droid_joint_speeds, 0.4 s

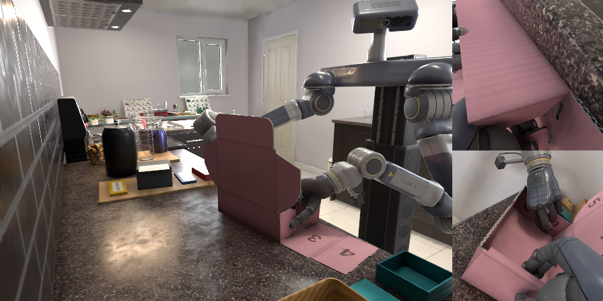R joints 21 71 -62 54 101 -85 -72, 557 -48 51, -2 14 -99, -16 98 14, 12, tips 16 36 123, 24 63 125, 6 63 124, -10 42 59, -22 40 54. L joints 62 27 -73 112 29 -55 -72, 547 168 31, 79 28 -54, -29 95 8, 0, tips 13 -39 124, 24 -51 125, 5 -50 123, -10 -43 56, -22 -42 51. Torso joints 573. Base. Camera 974 643 350, -47 -86 -22, -88 48 -2

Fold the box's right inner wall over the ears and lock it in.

[-0.18, 0.24, -0.29, 0.03, -0.25, -0.02, 0.31, 1.00, 0.003, 0.013, -0.007, 0.000, -0.004, 0.000, 0.000, 0.000, 0.000, 0.000, 0.000, 0.000, -0.001, 0.003, -0.002, 0.00, 0.00, 0.00, 0.00, 0.00, 0.00, 0.00, 1.00, 0.000, 0.000, 0.000, 0.000, 0.000, 0.000, 0.000, 0.000, 0.000, 0.000, 0.000, 0.000, 0.000, 0.000, 0.000, 0.000, 0.000, 0.000, -0.002]
